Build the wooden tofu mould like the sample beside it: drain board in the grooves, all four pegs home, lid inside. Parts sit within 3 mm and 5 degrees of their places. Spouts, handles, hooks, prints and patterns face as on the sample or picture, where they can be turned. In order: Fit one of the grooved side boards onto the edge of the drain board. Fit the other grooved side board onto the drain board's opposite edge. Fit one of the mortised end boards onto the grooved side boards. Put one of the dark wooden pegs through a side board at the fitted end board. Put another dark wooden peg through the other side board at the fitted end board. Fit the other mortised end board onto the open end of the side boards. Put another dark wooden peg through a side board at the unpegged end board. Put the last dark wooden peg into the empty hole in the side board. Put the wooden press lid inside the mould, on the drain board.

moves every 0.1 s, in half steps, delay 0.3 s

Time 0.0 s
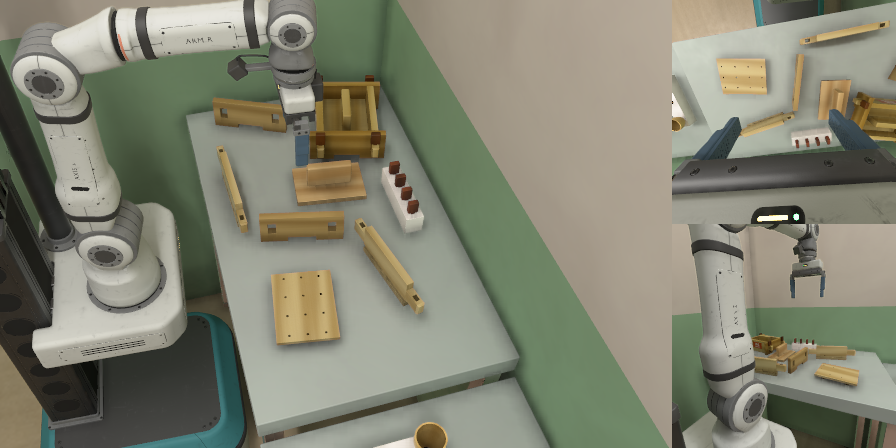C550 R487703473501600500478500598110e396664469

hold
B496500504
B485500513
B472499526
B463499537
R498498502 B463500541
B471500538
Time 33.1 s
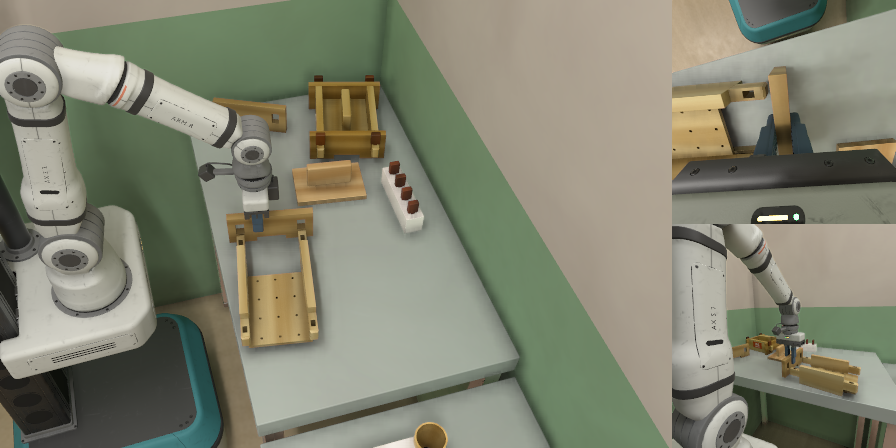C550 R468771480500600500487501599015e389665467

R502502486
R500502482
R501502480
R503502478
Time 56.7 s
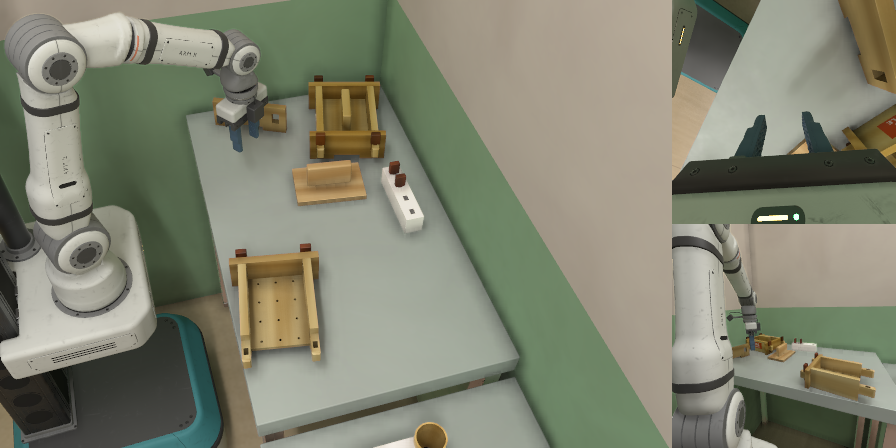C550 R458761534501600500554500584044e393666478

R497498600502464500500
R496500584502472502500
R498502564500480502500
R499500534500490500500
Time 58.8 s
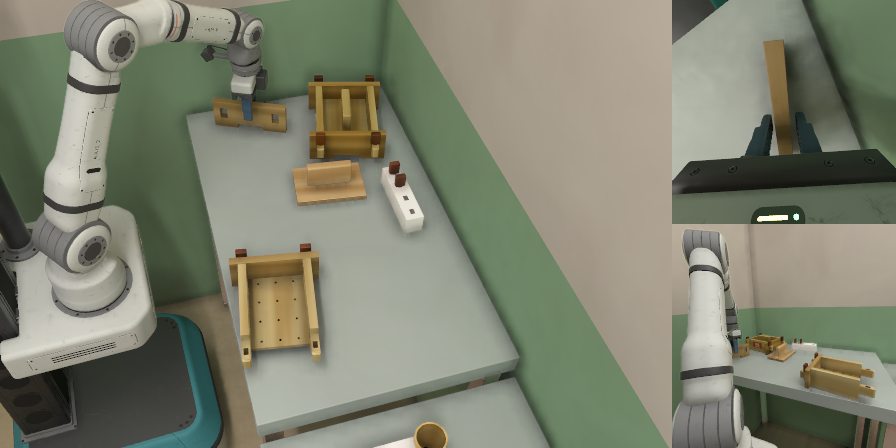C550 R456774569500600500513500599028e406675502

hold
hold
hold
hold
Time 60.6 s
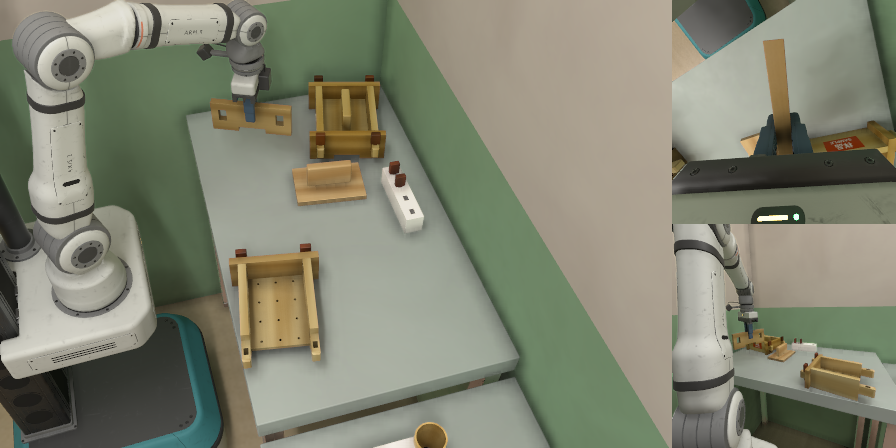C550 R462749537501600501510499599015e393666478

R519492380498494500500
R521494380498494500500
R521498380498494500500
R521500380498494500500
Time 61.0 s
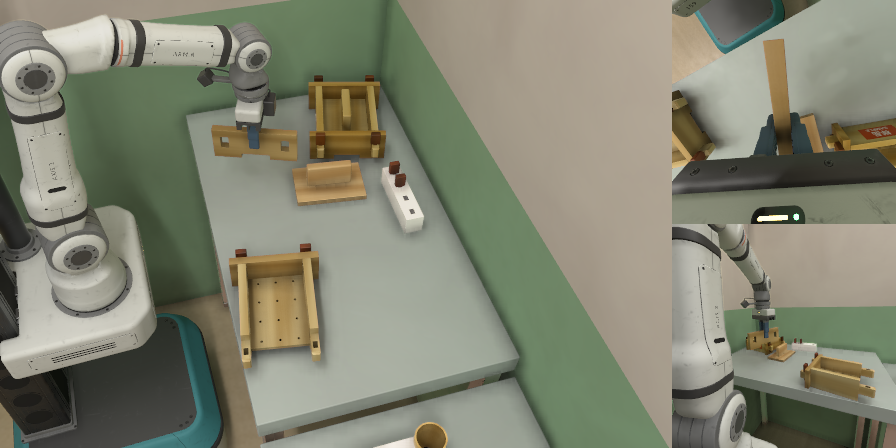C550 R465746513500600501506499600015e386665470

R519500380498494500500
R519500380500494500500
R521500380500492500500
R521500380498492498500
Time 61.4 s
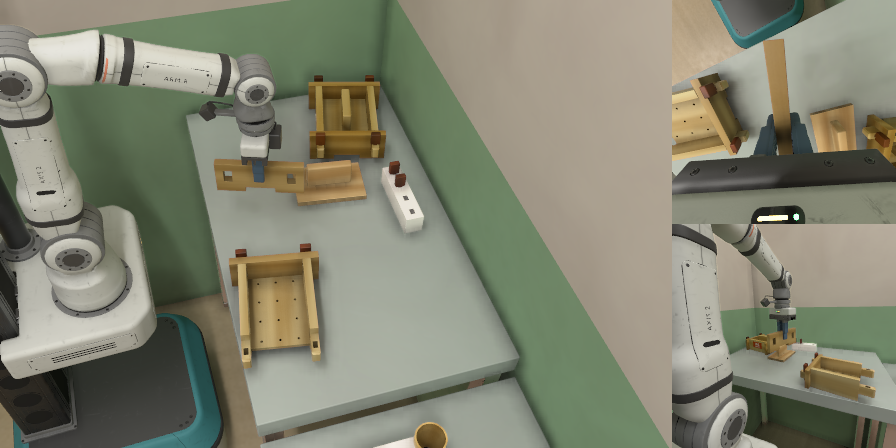C550 R470745488500600500502500600015e382664467

R521502380498494500500
R519502380498494500500
R521502380498494500500
R519502380498494500500
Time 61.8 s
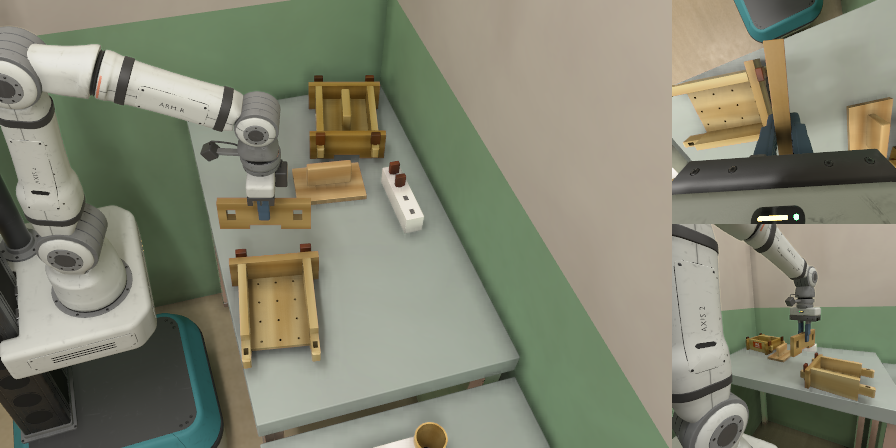C550 R474745464500600501497499600015e383664466

R521506380498494500500
R521514380498494500500
R521522382498494500500
R519534386498494500500
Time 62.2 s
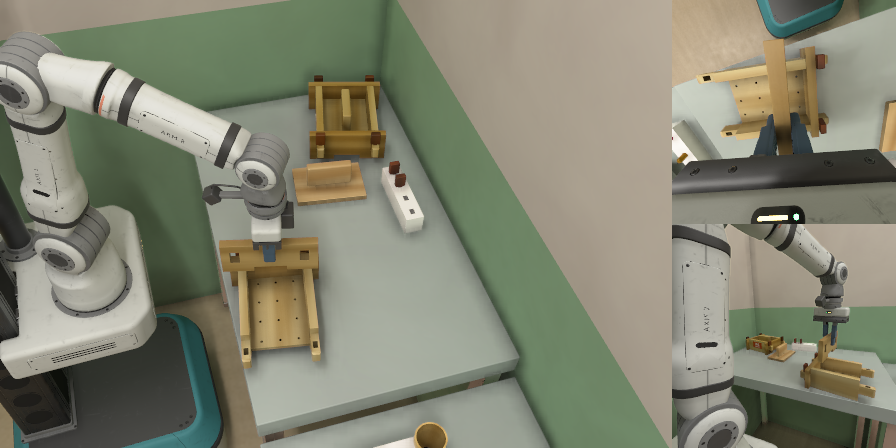C550 R477745440500600501493499600015e390665463

R519548392
R516570408
R514586426
R509584456
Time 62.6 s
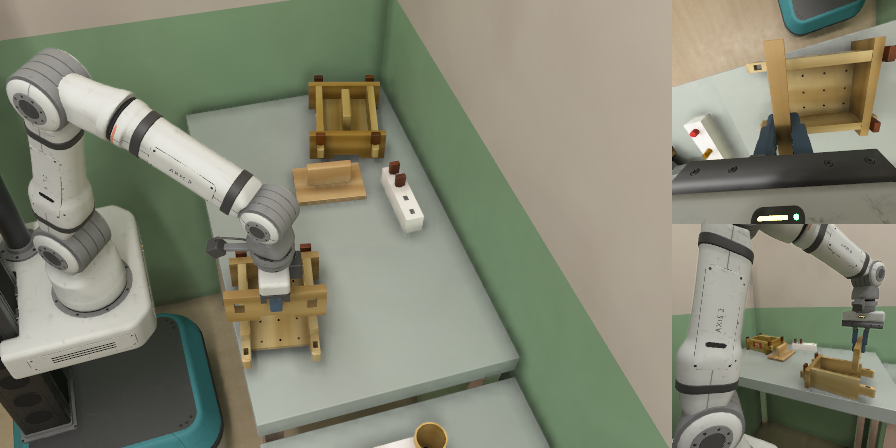C550 R481750417500600500489500599015e400667455

R505566480
R502538494
hold
R500502500
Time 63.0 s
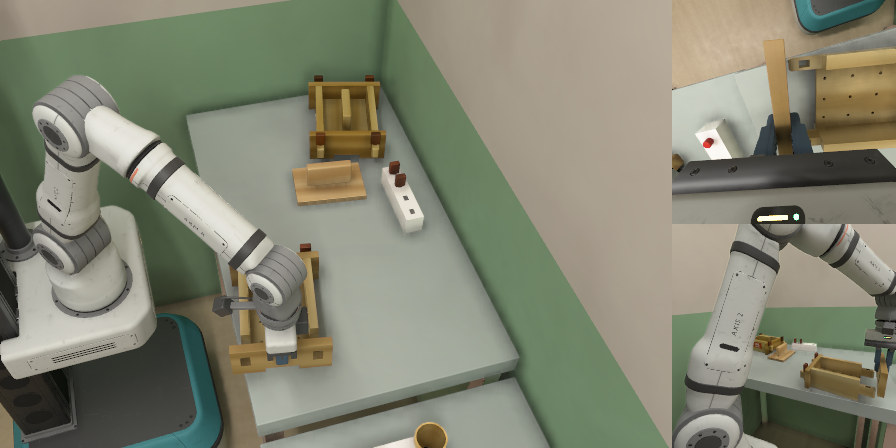C550 R484765401500600500488500599015e410671446

hold
R500502500
R500514504
R498526508
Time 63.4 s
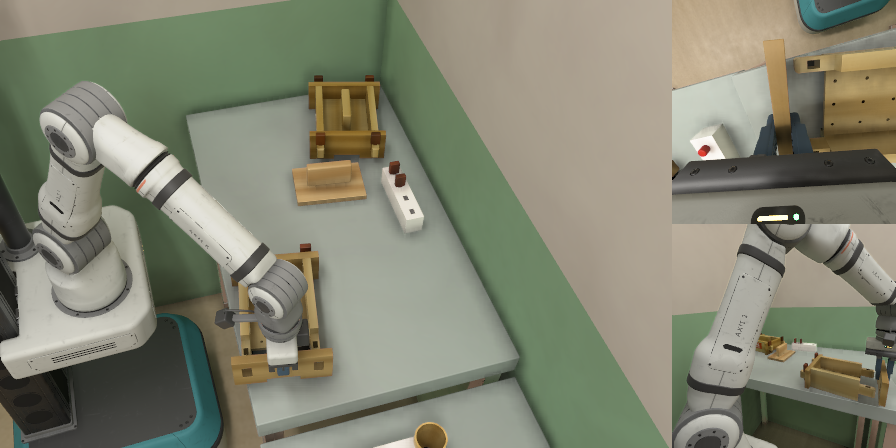C550 R484770401500600499488501599015e412672445

R498526510
R496518510
R498508512
R498502516
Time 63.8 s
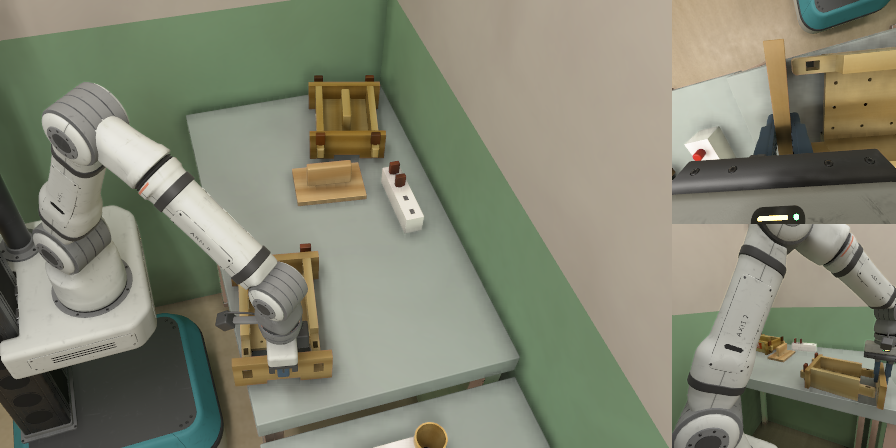C550 R484773402500600499488501599015e413673445

R498502518
R497502520
R497502532
R499502548500496500500
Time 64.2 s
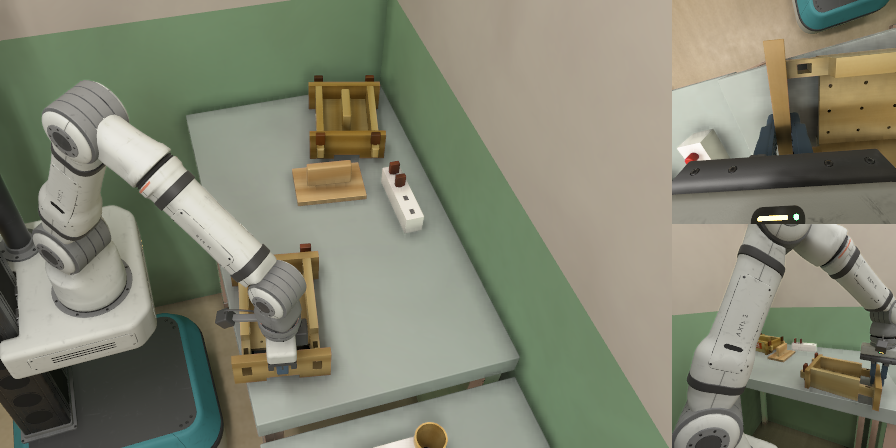C550 R483775404500600499488501599015e413672446

R500502568500490500500
R504502584502484500500
R504502594502480500500
R504502596502476500500
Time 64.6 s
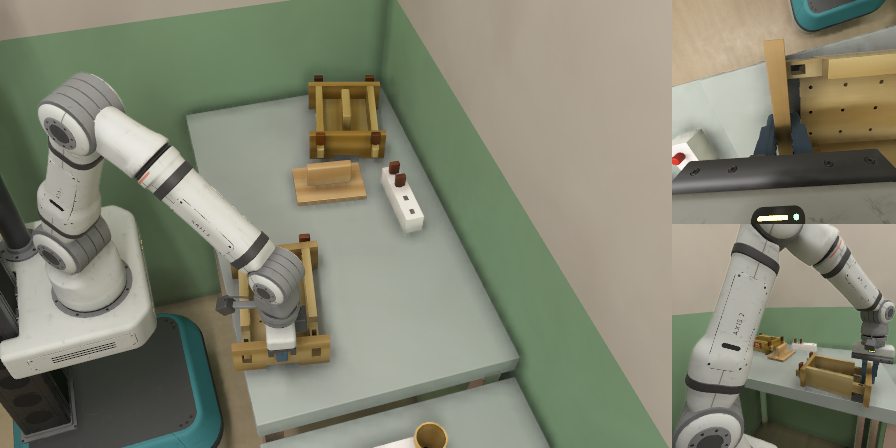C550 R483775412500600499486501599015e411671449

R496502596500480500500
R488502594500484500500
R478502593
R474502591
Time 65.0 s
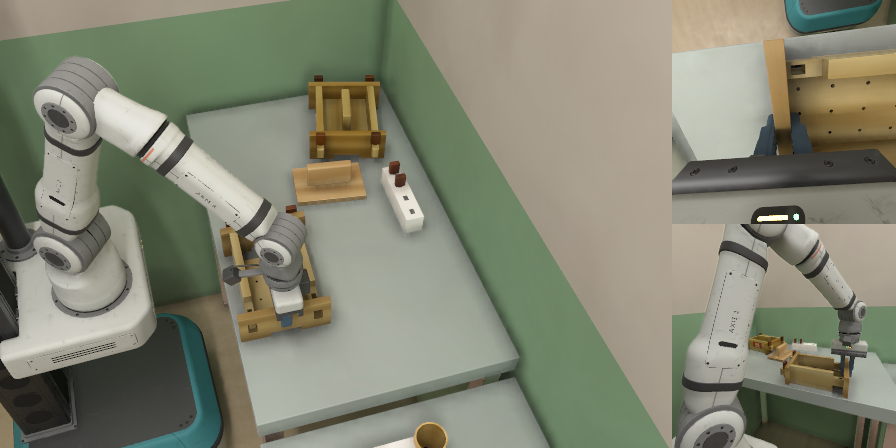C550 R484775430500600499472501596015e408669455

R468502589
R468502589
R466502589502502500500
R468502589502504500500
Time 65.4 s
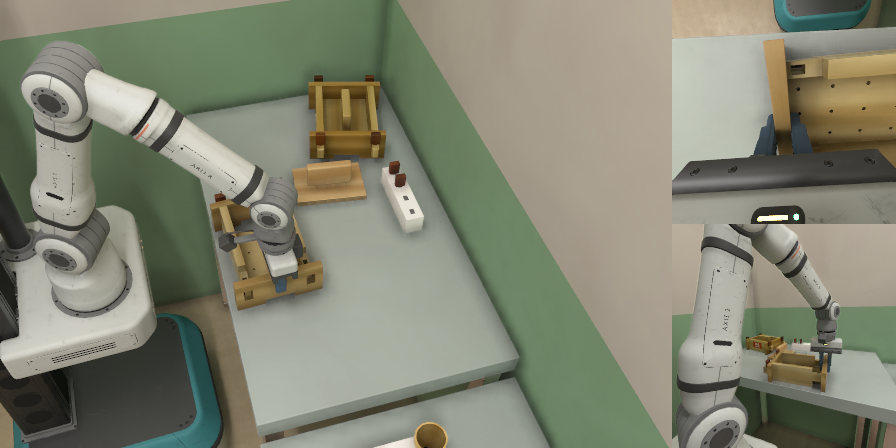C550 R479775449501600499467501595015e402667461

R468500589
R468500589502502500500
R470500589502502500500
R470500589
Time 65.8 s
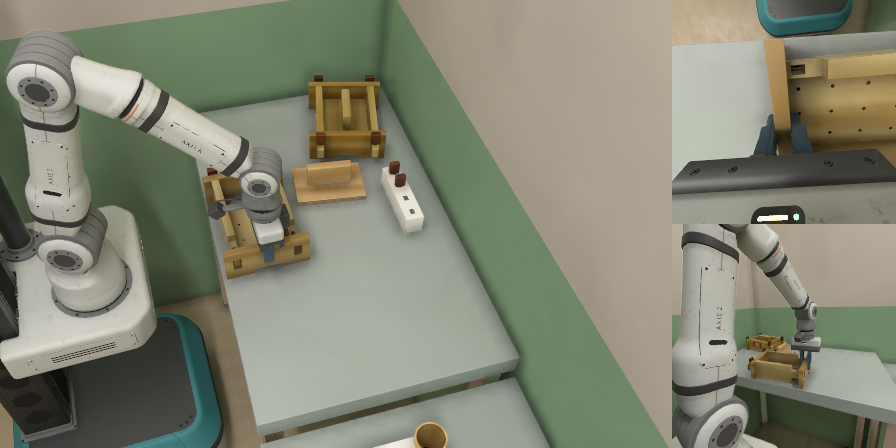C550 R472775467501600499469501595015e395666466

R472500591500502500500
R470500589
R472500589502502500500
R472500589
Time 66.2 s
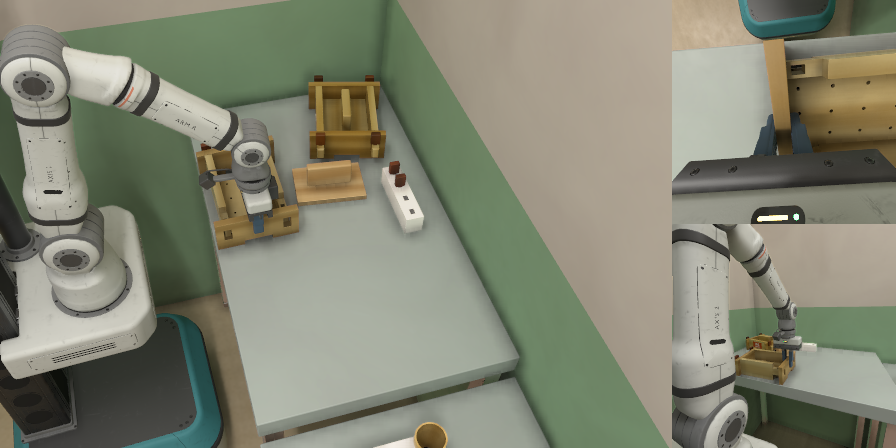C550 R466775486501600500470501595015e391665468

R474500591
R474500589
R474500587500502500500
R476500583
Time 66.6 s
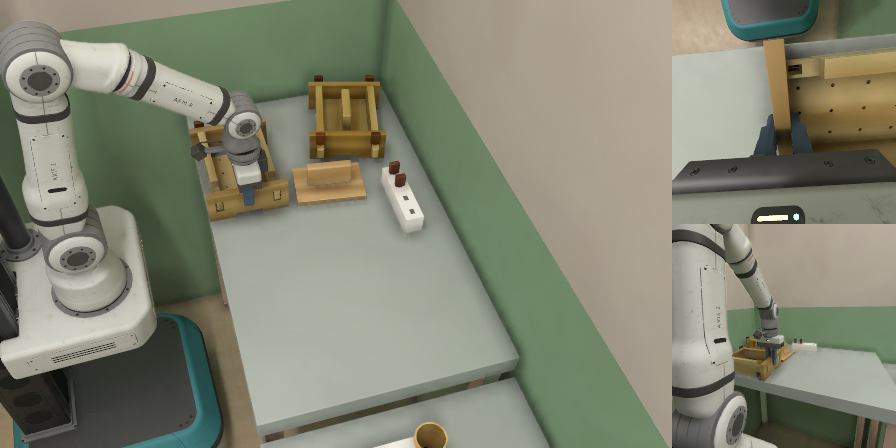C550 R460775504501600500471500596015e390665471

R482500566
R489500546
R493500530
R493500526
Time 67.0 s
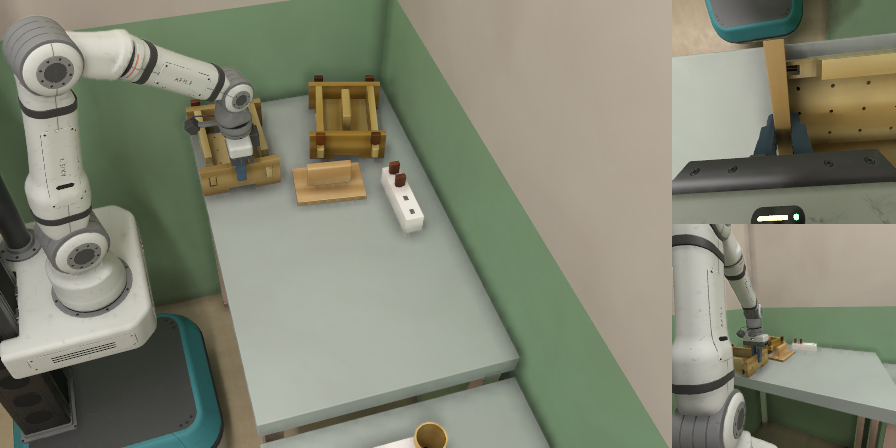C550 R455775522501600499472501596015e392665475

R493500522
R493502522
R493502522
R493502522
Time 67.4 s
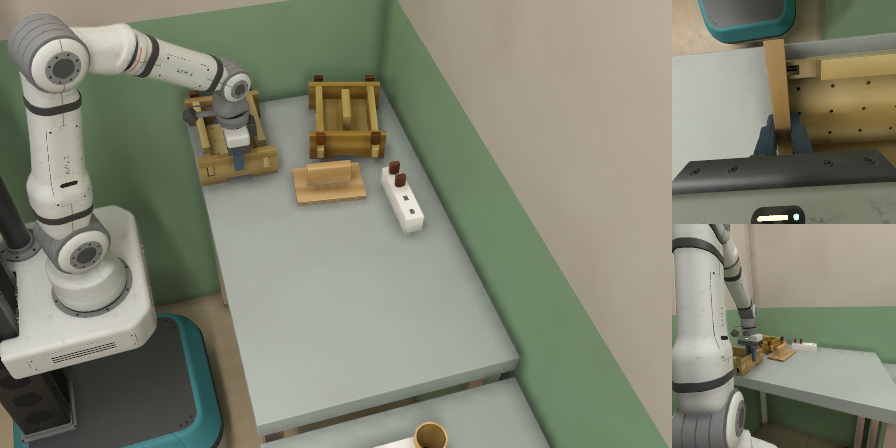C550 R453775528501600500472501596015e393666478

R496502514
hold
R500502502
hold
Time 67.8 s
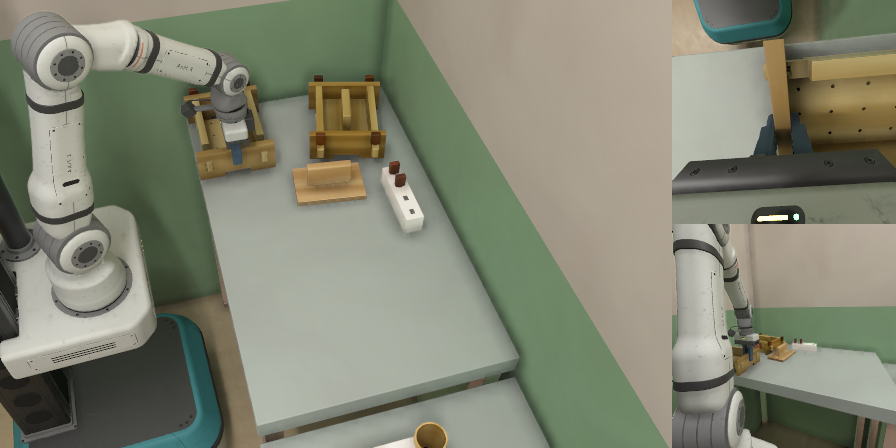C550 R452775533501600500472501596015e394666479

R500502502
R498502510
R498502518
R495502524
R495502524502498500500
R495502524
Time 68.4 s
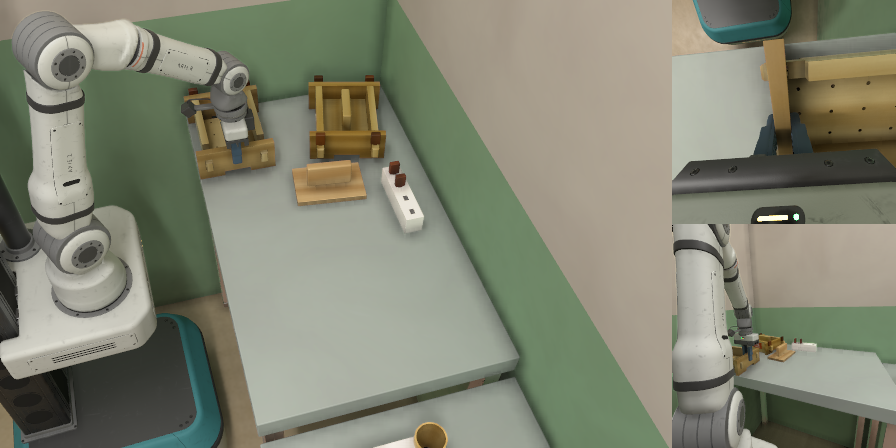C550 R452775533501600500472501596015e394666480

R495502522
R496502518
hold
hold
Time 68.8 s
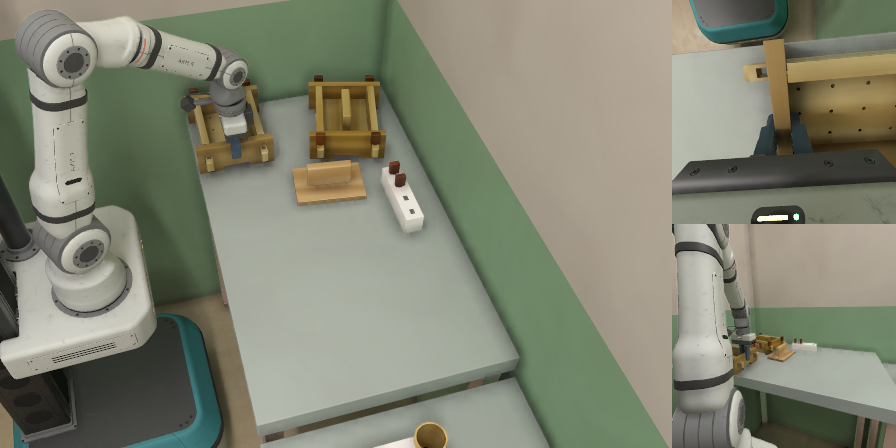C550 R451775537501600500472500596015e395667482

R498502512
R500502506500500500510
R502502504
hold
R500502500
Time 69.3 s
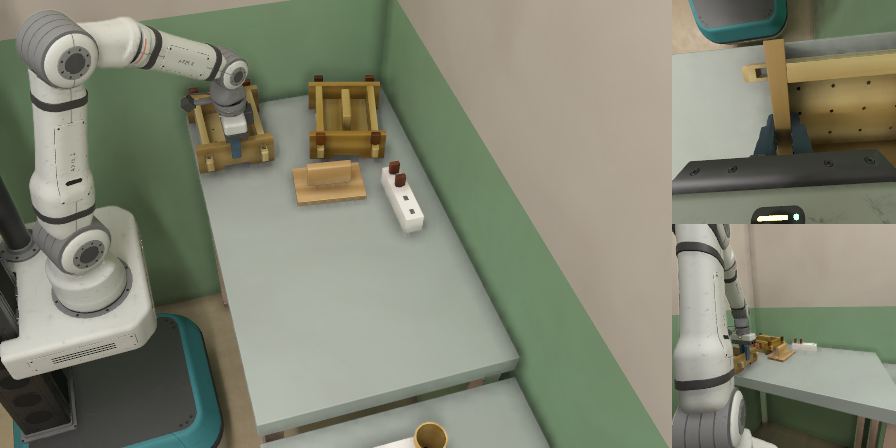C550 R451775537501600500472500596015e395667482

hold
hold
hold
R500476498500500500519
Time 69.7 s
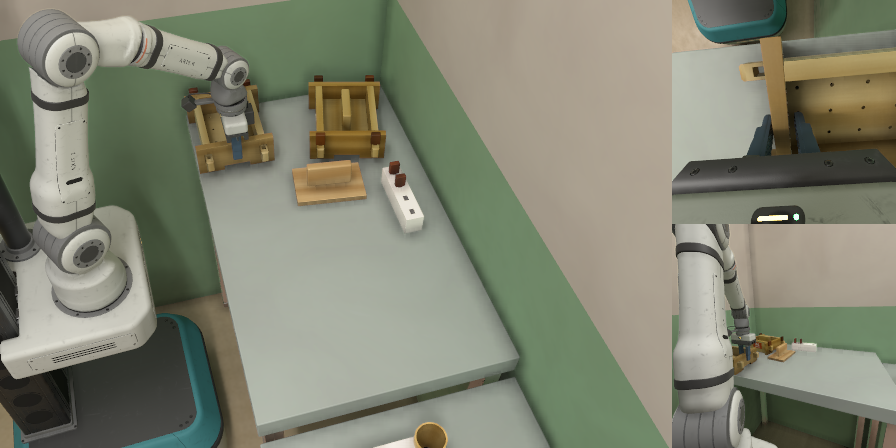C550 R451775538501600500472500596025e395667482

R504454498500504500500
R516436494500514500500
R532438491500524500500
R554456485500532500500
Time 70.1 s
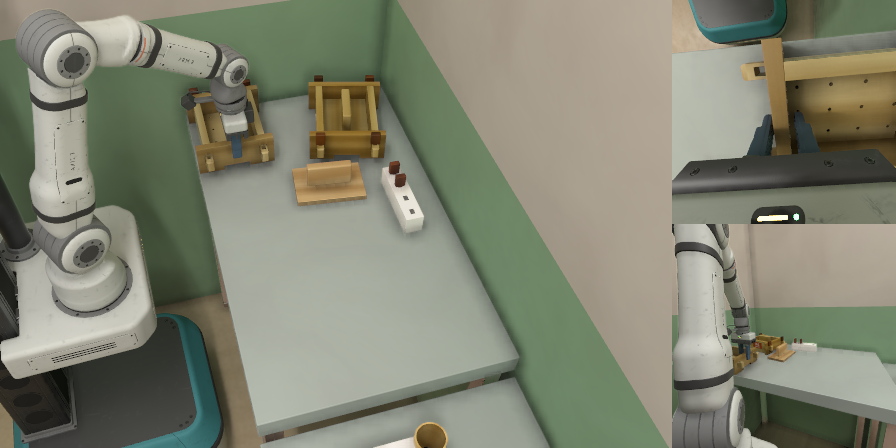C550 R451772538500600500472500596028e395667482

R569476480500536500500
R579494478500538500500
R579498476500538500500
R579500476500538500500
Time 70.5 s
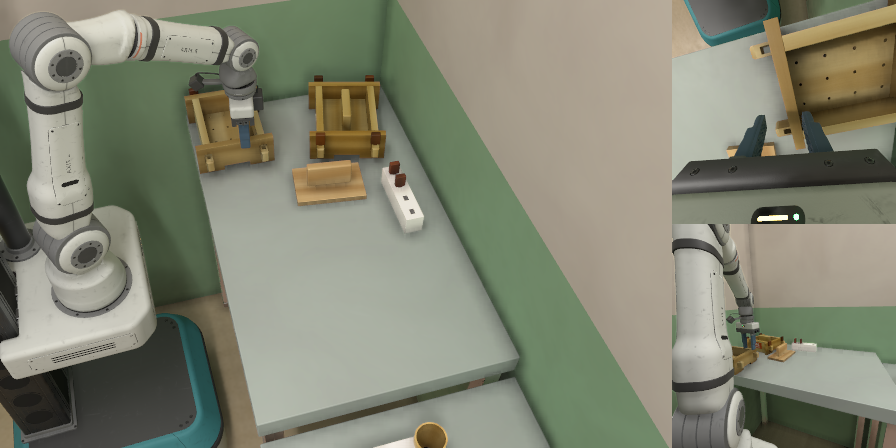C550 R459762535501600500490500599044e394666479

R581500478500540500500
R581500478498540498500
R579500476498538498500
R579500476500538498500
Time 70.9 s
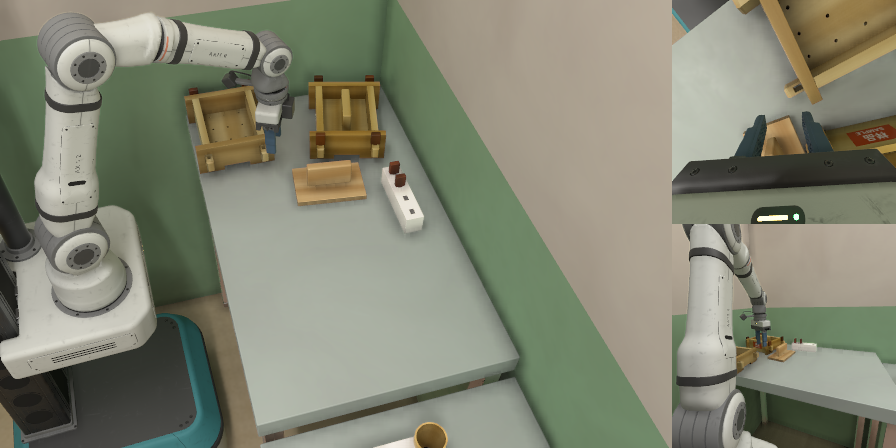C550 R475761530500600500517500599044e402668482

R579500476500538500500
R579500478500538500500
R579500478500538498500
R579500476500538498500
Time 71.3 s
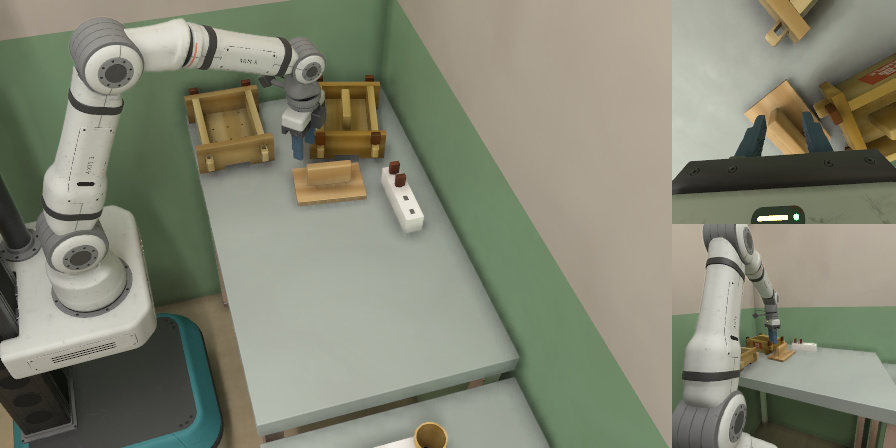C550 R492761526501600500544500590044e412672484

R579500476500538500500
R581500476500538500500
R581500478500538498500
R579500478500538498500
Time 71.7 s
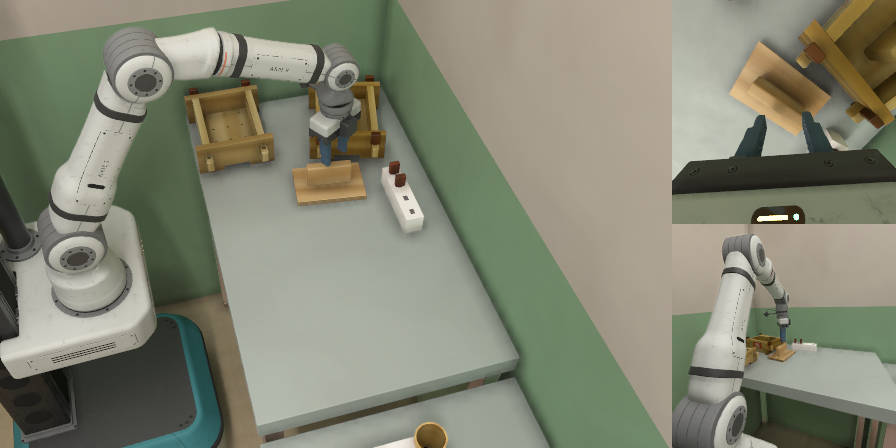C550 R508761521500600500566500575044e424677485

R579500476500538500500
R579500476500538500500
R577500478500538498500
R568500482500532498500
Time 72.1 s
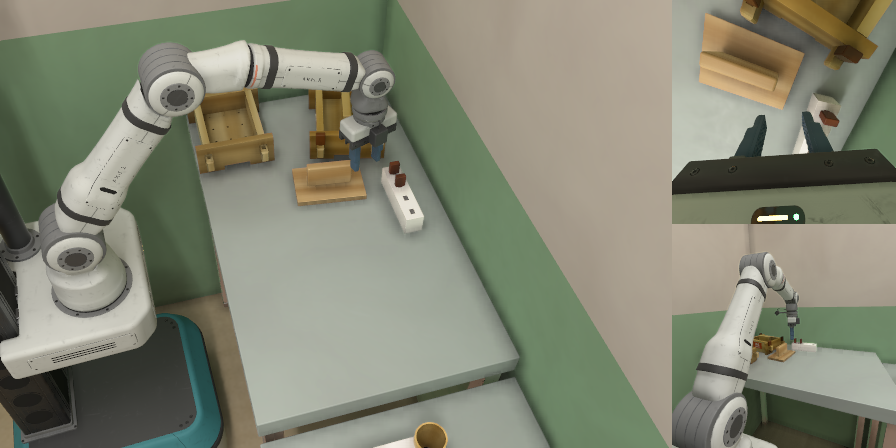C550 R524761516500600500584500554044e436685486

R556500483500524500500
R532500489500512500500
R510500496
R500498500
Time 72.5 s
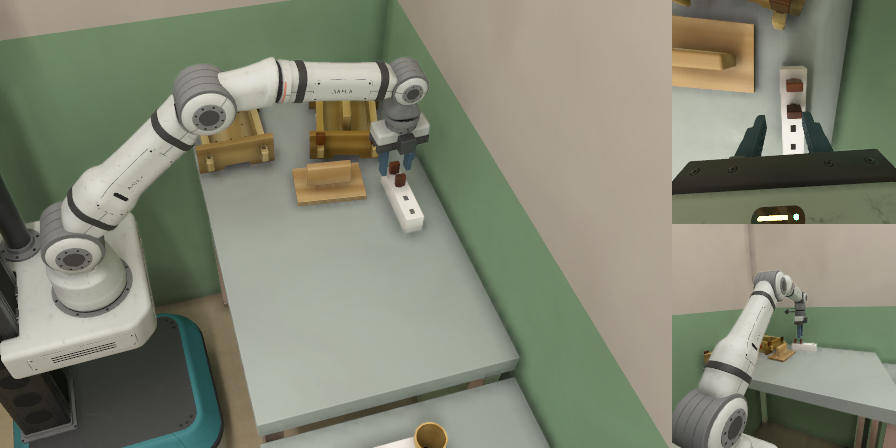C550 R539761512501600500595499532044e448695486

hold
R500502500
R500512500500502500500
R500524500
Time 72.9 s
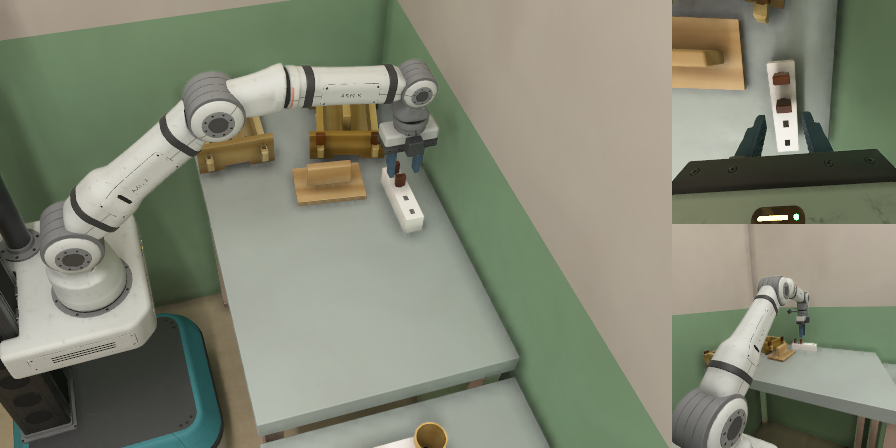C550 R542761511501600500596499529044e452699486

R500536500
R498538500500500500490
R498534500
R500526500
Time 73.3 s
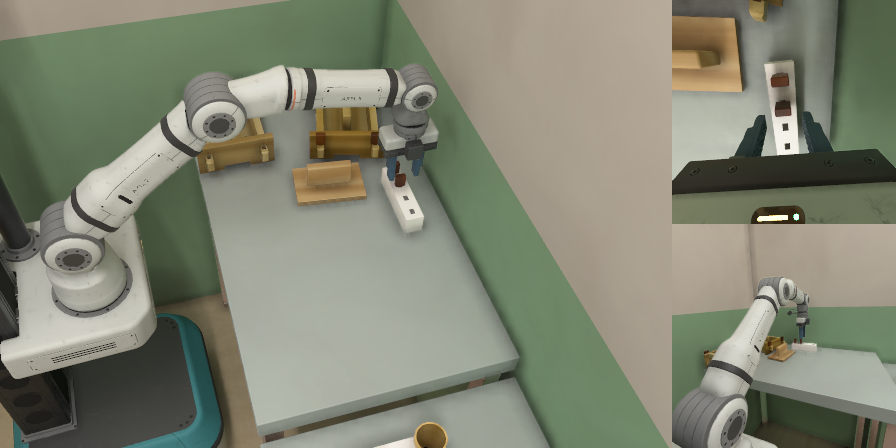C550 R542764511500600500596500528044e452699486

R500512500
R500504500
hold
R500498500500500500466
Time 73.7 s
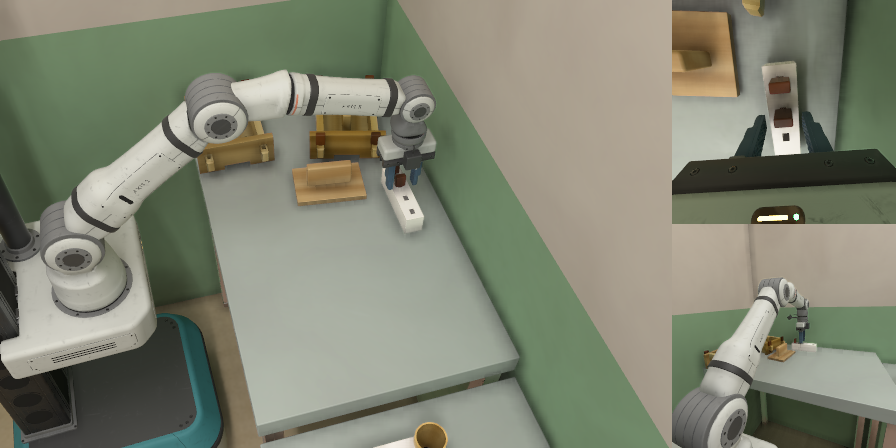C550 R542771511500600500596500528044e453700486

hold
hold
hold
hold
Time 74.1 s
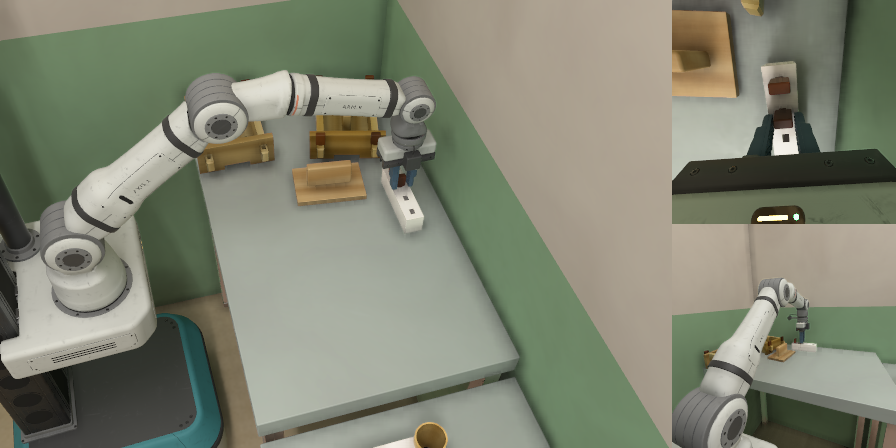C550 R542771511500600500596500528022e453700486

hold
R500480500
R498460500
R498440500
R492434502
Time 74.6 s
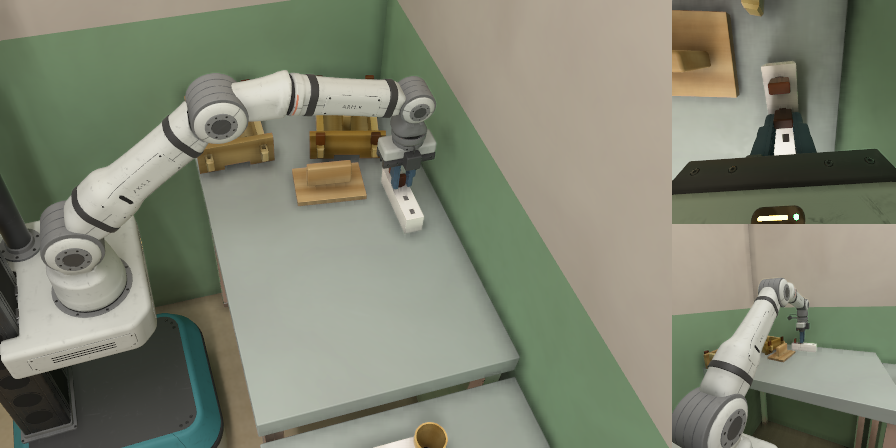C550 R542771511500600500596500528020e453700486

R472436509
R446444519
R419456526
R405470530
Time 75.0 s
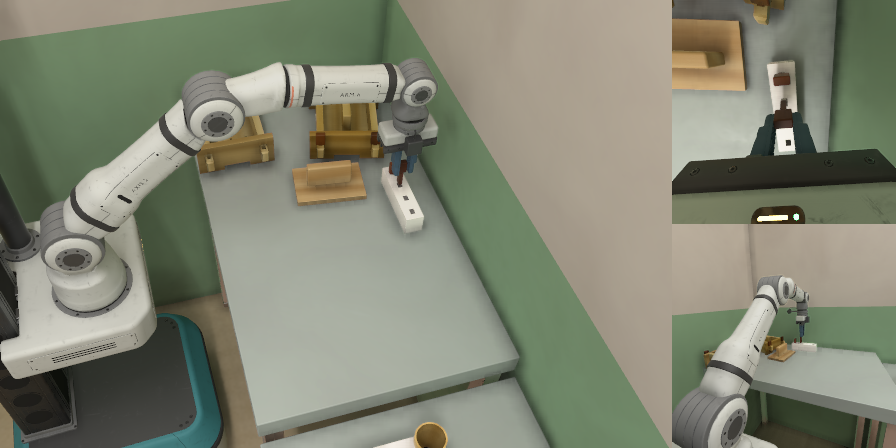C550 R541759511500600500596500528020e452698486

R397480531
R397488533
R397494535
R395496533
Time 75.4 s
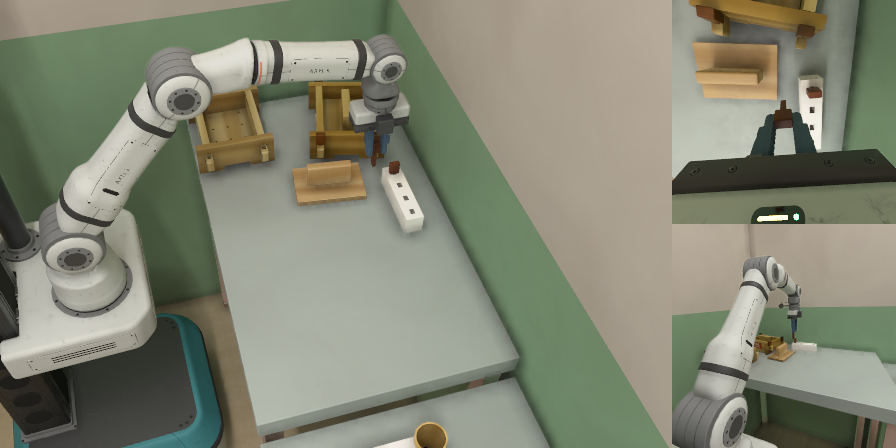C550 R524751517501600500596499528020e439686486

R395498533
R395498533
R397500533500502502500
R397502533
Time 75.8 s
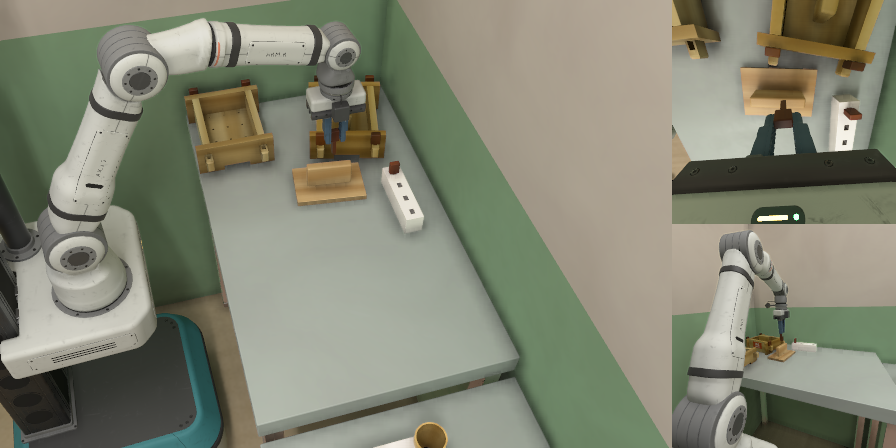C550 R503750524501600500596499528020e422676485

R399504533
R403508532
R423510524502500500500
R448512517
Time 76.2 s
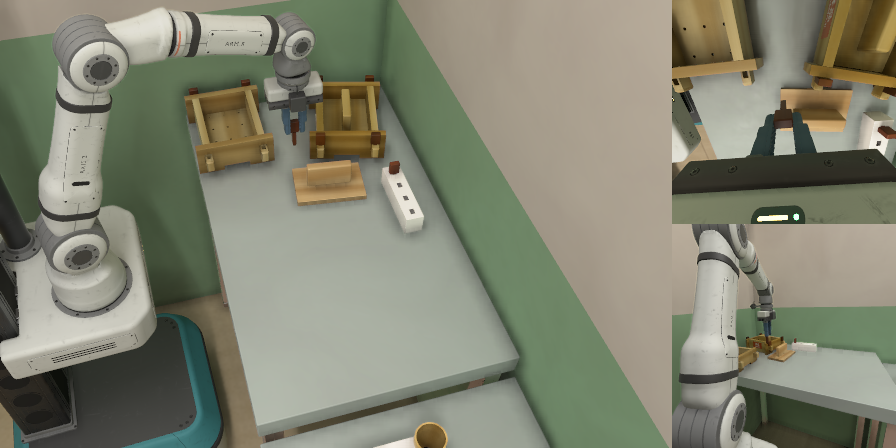C550 R482750531501600500596499527020e407670483

R474510509
hold
R500500500
hold
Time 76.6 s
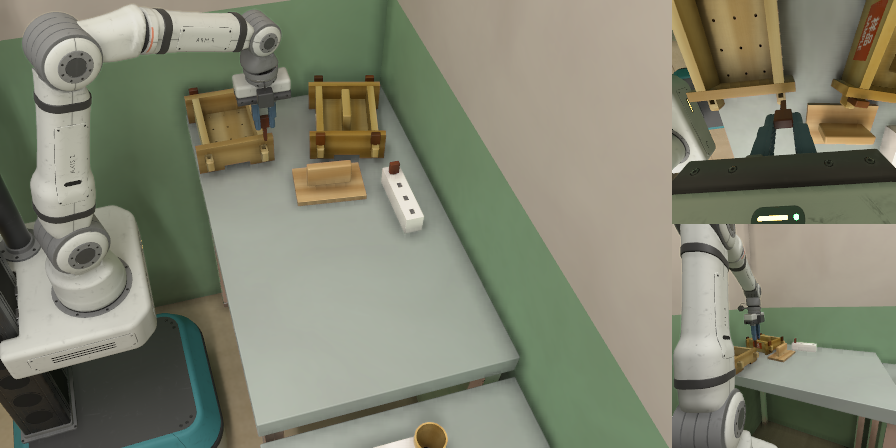C550 R467753535501600501596499527020e397667480

hold
hold
R500518500504500500500
R498534502508500502500
R500536502
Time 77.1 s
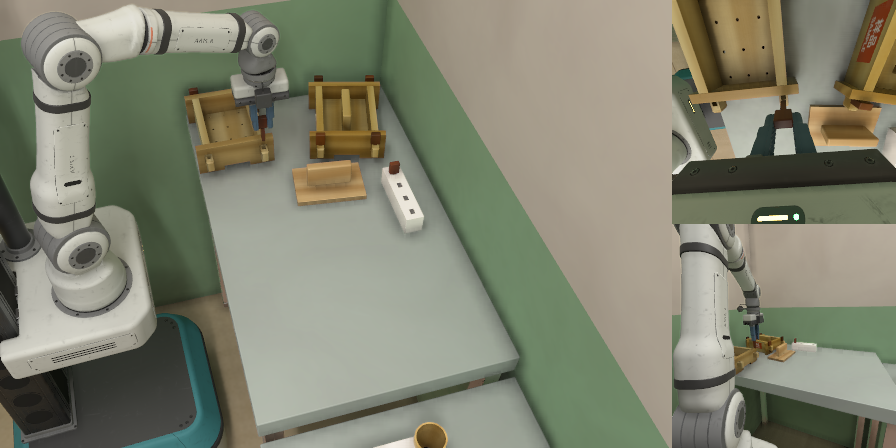C550 R467753535500600501596499527020e397667480

R500524502
R500522500
R500526500
R500532500
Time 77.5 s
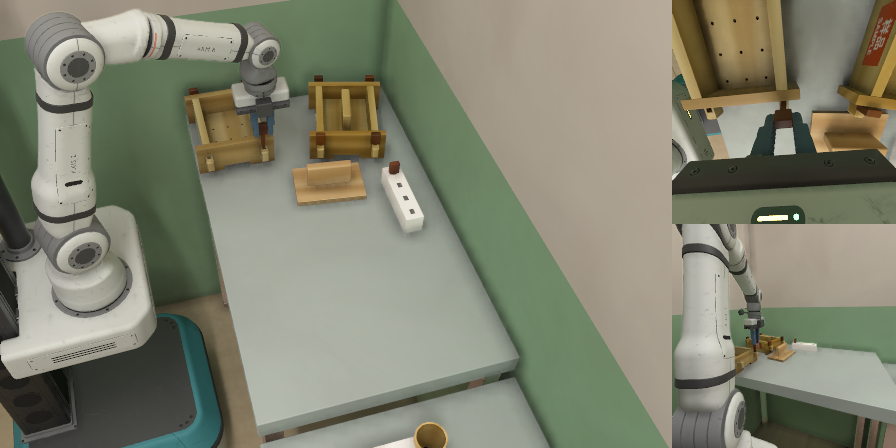C550 R467759536499600504596499527020e398667480

R500538500
R500542500
R500542498
R500542498
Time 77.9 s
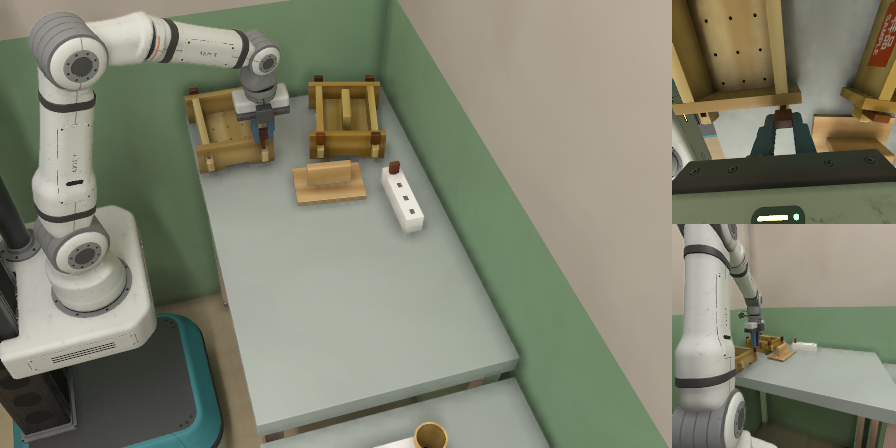C550 R467763536500600505596499527020e399668481

R500538498
R500530500
hold
hold
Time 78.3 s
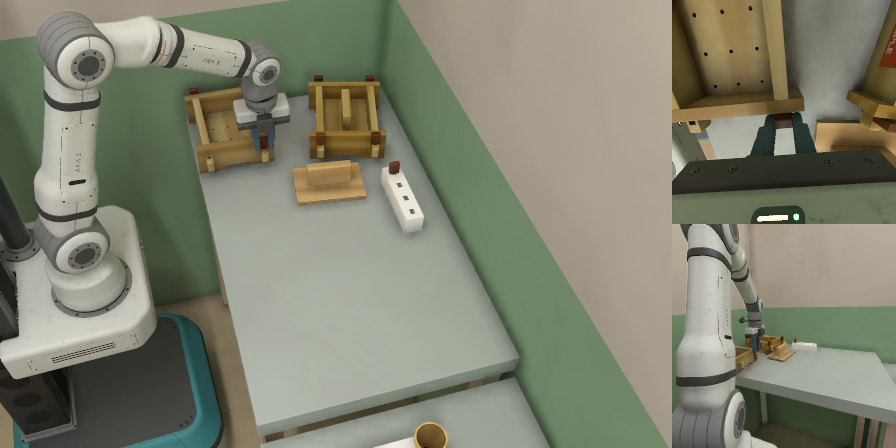C550 R467769536500600505596499527020e401668483

R498514502494500500500
R498502504492500498511
R498500504
hold
R500500500
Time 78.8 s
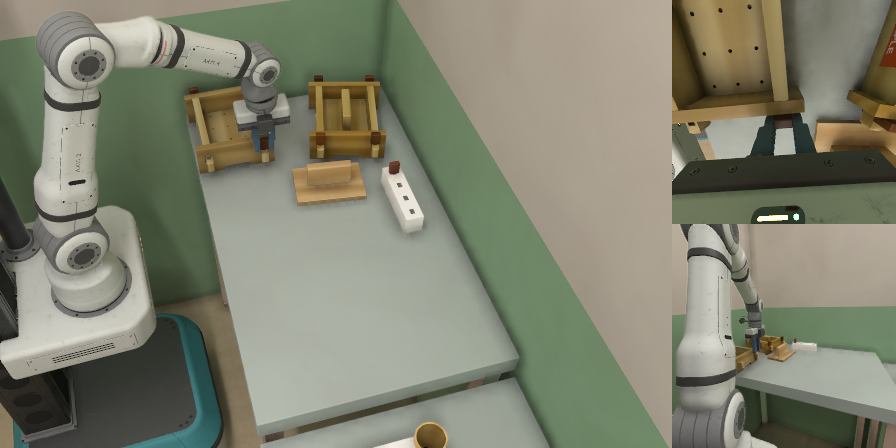C550 R467769536500600504596499527020e402668483

hold
hold
R500478500500500500513
R504458498
R522442495
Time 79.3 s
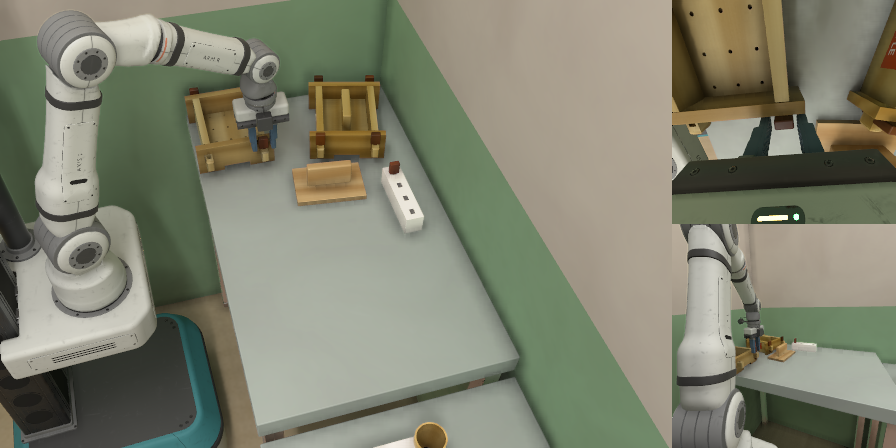C550 R467769536501600501596499527031e402669484

R546440491
R572450486
R591462480
R603476477498500500500
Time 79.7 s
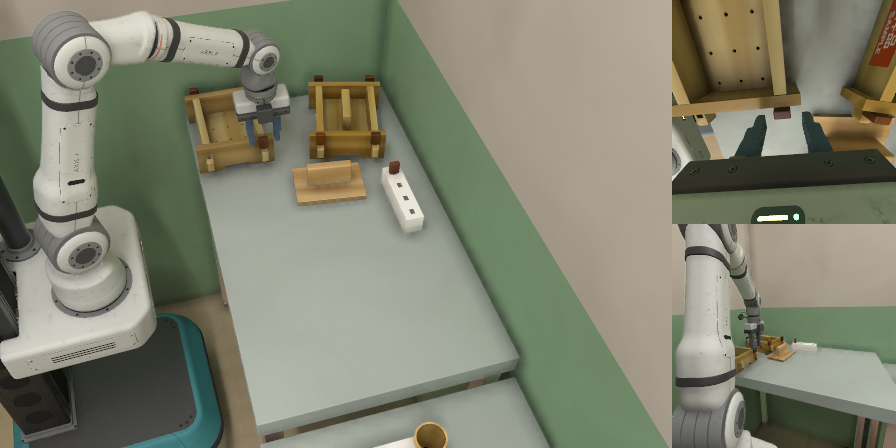C550 R468762536501600502596499527044e400668482

R607484477
R607492477
R607496477
R607502477500498500500
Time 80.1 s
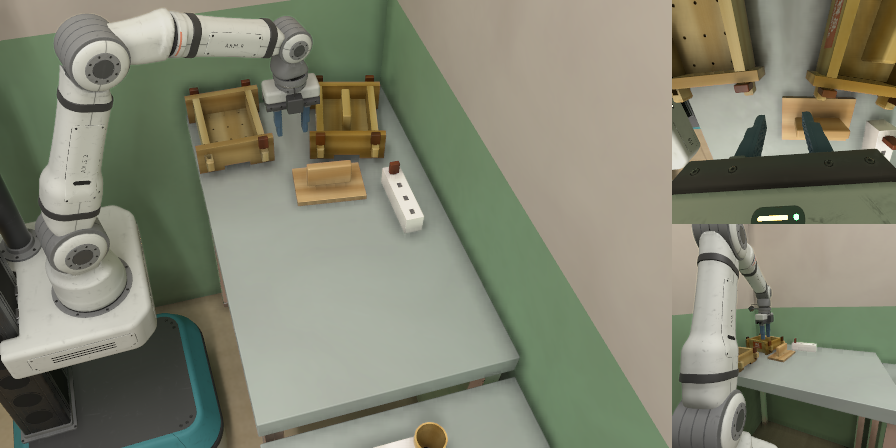C550 R486753532501600501596499527044e409671484

R607504477
R605508477
R605510477
R601520479
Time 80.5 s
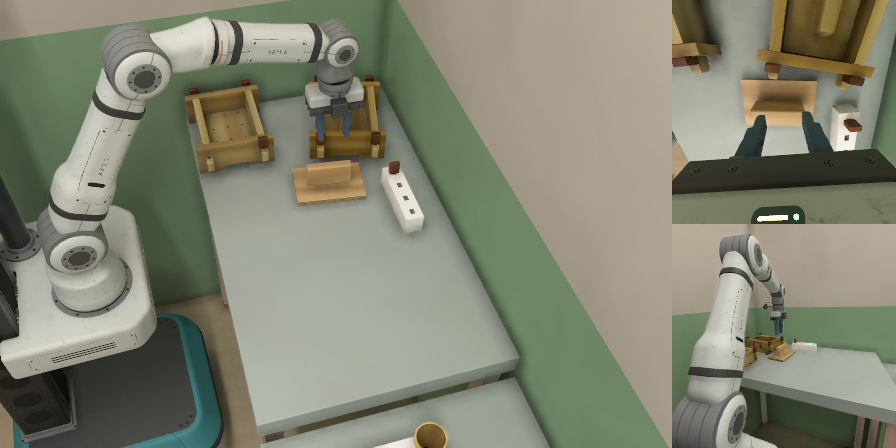C550 R507752527500600501596500528044e425678487

R595530480
R568536486
R540536491
R514522496
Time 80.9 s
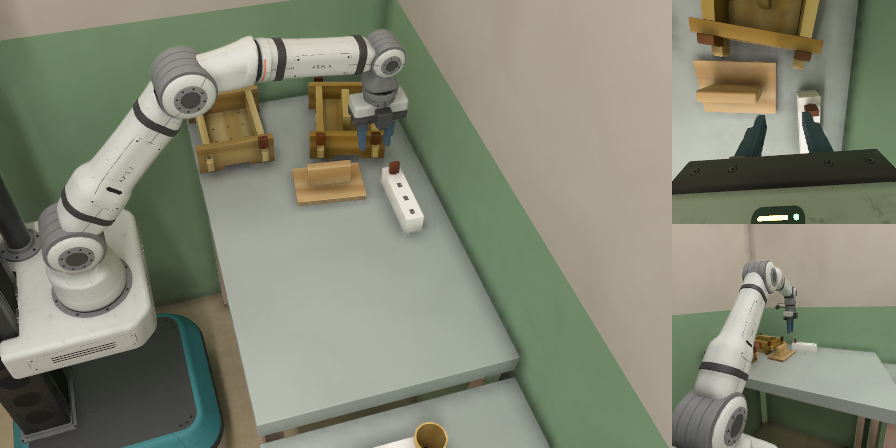C550 R529754523500600501596500528044e442690489

R504508498
hold
hold
R500512502
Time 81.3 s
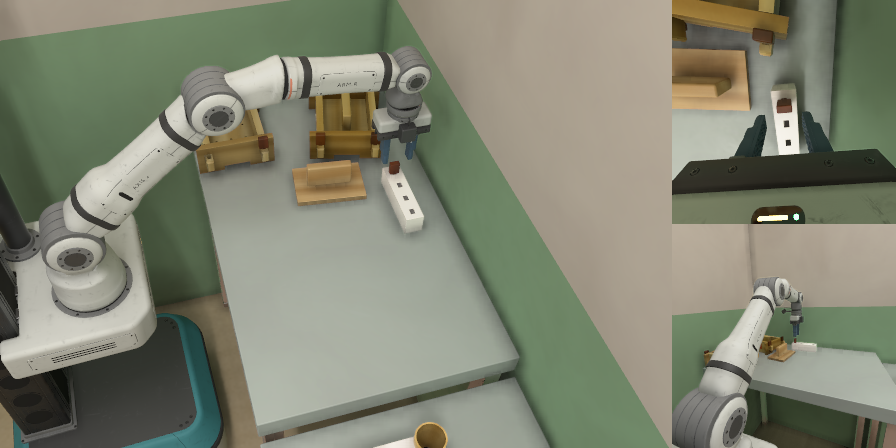C550 R539761520500600501596500528044e451699490

R500526502
R500538500
R498540500500500498490
R498534500
